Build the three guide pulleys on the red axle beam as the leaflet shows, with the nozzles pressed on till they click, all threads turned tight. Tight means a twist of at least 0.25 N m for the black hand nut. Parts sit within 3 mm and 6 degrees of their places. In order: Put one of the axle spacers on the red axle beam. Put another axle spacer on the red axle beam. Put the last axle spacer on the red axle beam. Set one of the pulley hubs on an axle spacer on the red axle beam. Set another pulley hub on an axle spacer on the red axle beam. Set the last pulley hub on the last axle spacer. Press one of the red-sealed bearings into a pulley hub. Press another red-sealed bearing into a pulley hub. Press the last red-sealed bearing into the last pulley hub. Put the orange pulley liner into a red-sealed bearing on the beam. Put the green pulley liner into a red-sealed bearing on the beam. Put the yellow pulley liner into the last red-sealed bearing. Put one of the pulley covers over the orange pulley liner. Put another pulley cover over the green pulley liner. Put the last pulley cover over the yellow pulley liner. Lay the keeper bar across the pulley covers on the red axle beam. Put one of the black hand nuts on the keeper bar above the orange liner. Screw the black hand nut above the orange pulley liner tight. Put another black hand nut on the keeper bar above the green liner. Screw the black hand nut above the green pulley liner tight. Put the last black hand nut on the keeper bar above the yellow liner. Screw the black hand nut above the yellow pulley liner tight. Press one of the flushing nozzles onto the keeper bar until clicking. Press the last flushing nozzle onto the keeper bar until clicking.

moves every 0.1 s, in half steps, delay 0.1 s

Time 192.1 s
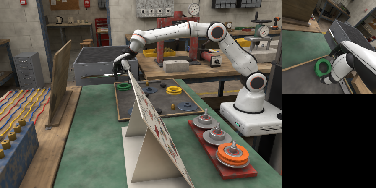C523 R466608581500600500424500566068t521506677i521627678m509562606r486557594l470555584e598536555

R510530494
R507538496
R504532499t500502500i500497500
R502526501t500503500i500496500m500500499
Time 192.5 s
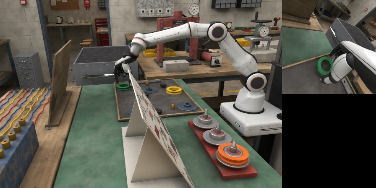C523 R467614581500600500425500566068t521506677i521627678m509562606r486557594l470555584e598536555

R502518501t501511500i501488500m500500496r500500497l500500498
Rt500500499i500498500m499500500r499500500l500500501
Rt500499500i500502500m500500501r500500501l500500501
R502500499i500504500m500500502
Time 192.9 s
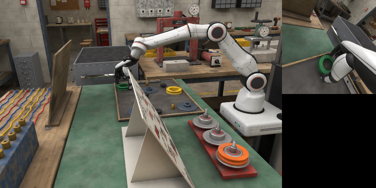C523 R467618581500600500425500566059t522511677i521621678m509562603r486557592l470555583e598536555

Rt500504500i500497500
Rt500505500i500495500
Rt500505500
Rt500501500i500499500
Rt500510500i501490500m500500498r500500498l501500498
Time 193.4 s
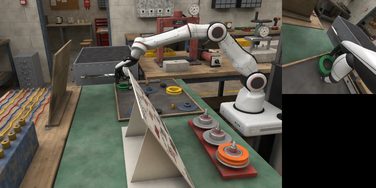C523 R467618581499600500425500566058t522512677i521621678m509562605r486557594l470555585e598536555

Rt501520499i502480499m500499495r500500496l501500496
Rt501526498i502473498r500500496
Rm500500495r500500496l501501496
Rt501526497i502472497m500500495r500500496l501501496
Rr500500496
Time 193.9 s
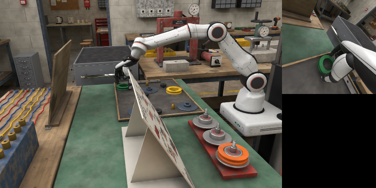C523 R467618581499600500425500566055t521514677i521620678m509561600r486557590l470556581e598536555

Rm500500496r500501496l500501497
R502496501m500500496r499501496l500501497
R502478501
R503456497m500501496r499501496l500501497
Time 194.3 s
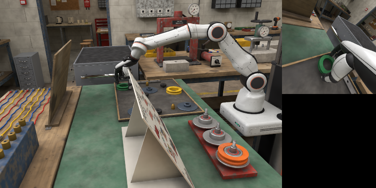C523 R467618581499600500425500566055t521514677i521620678m509562594r486558584l470557576e598536555

R514434481500498500500
R528430460500496500500
R545442436500494500500t502526497m500502498r500502498l500501499
R557462416501494498500
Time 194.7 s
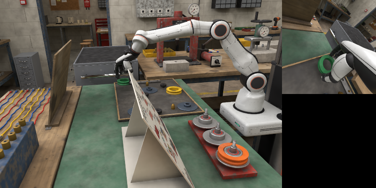C523 R470607576499600500424500565055t521514677i521619678m509563590r486558581l469558573e602532553

R561478409501494498500
R564484408501492498500
R564488408501490498500
R564488408499488498500
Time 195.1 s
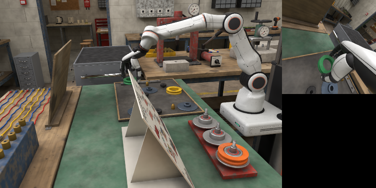C523 R483601557499600501420499561056t522514677i521619678m509564589r486560580l469559573e615524547

R563488410499486498500
R564488408499484498500
R562488407499482498500
R561488409499482498500
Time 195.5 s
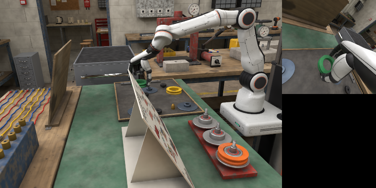C523 R496599537499600501415499552056t522514677i521620678m509564589r486560580l469559573e628519544

R564488408499480498500
R564488408499478498500
R562486407497476497500
R561486409497476497500
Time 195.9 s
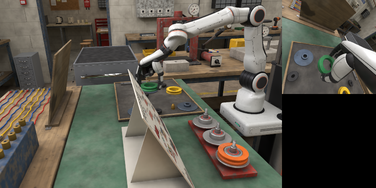C523 R509597517499600501408499539056t522514677i521619678m509564589r486560580l469559573e638516543

R563488410499476498500
R564488408499476498500
R564488408496476499500
R562488407496478499500
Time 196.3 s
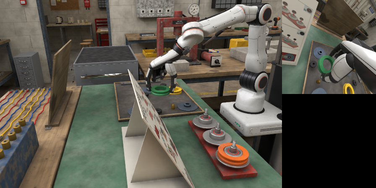C523 R522594497499600501403499523056t522514677i521619678m509564589r486560580l469559573e645515544

R561488409499480498500
R562488407499480498500
R561488409497480497500
R564490408497482497500
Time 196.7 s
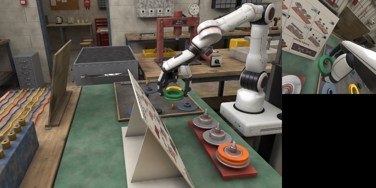C523 R536592477499600501400499507056t522514677i521619678m509564589r486560580l469559573e649515544

R564490408498484499500
R562490407498486499500
R561490409499488498500
R558494413499490498500
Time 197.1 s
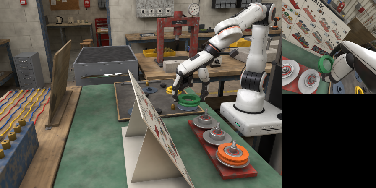C523 R551590454499600501400499494056t522514677i521619678m509564589r486560580l469559573e648515540

R555494418499492498500
R550496425498494499500
R543500435496496499500
R539506444497496497500
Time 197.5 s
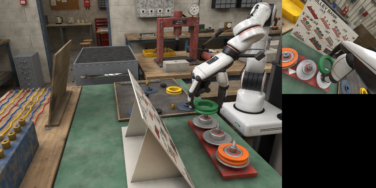C523 R561589438499600501401499490056t522514677i521619678m509564589r486560580l469559573e647516534

R532510455499496498500
R525514463
R517522476498498499500
R510526488
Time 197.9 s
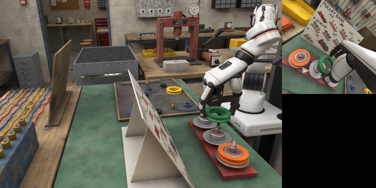C523 R568591427500600501401500488056t522514677i521619678m509564589r486560580l469559573e646518528

R505524497
R502520501
R501514502
R501510502
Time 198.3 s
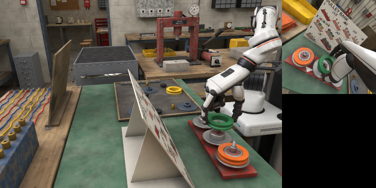C523 R569597425500600500401500487056t522514677i521619678m509564589r486560580l469559573e645518527

R501508502
R499506502
hold
hold
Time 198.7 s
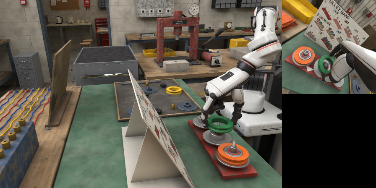C523 R569600425500600500401500487056t522514677i521619678m509564589r486560580l469559573e645518527

hold
hold
hold
R499496504
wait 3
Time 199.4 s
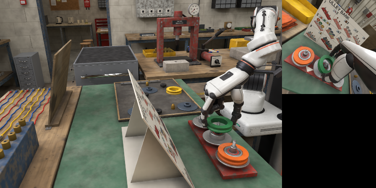C523 R569599425500600500401500487056t522514677i521619678m509564589r486560580l469559573e645518527

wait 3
R501512504
R501526504
R501528504
R501520502
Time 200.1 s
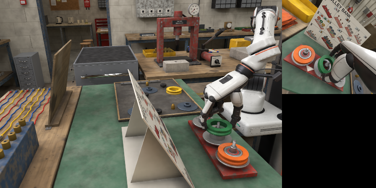C523 R569603425500600500401500487056t522514677i521619678m509564589r486560580l469559573e645518526

R501516502
R501512502
R501508502
hold
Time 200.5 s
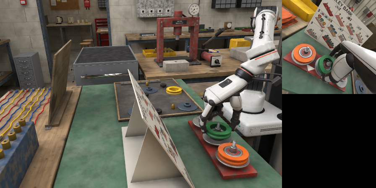C523 R569606425500600500401500487056t522514677i521619678m509564589r486560580l469559573e645518526

hold
R501500502
R499496502
hold
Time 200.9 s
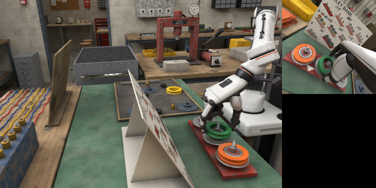C523 R569606425500600500401499487056t522514677i521619678m509564589r486560580l469559573e645518526

hold
hold
R501500502
R501502502
R501504502
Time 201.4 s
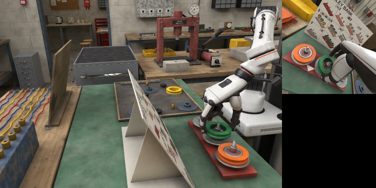C523 R569606425500600500401500487056t522514677i521619678m509564589r486560580l469559573e645518526

R499502502
hold
hold
R501498502
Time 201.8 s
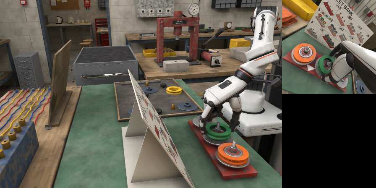C523 R569607425500600500401500487056t522514677i521619678m509564589r486560580l469559573e644518526

R501500502
R501506502
R501514502
R501514502
R499510502
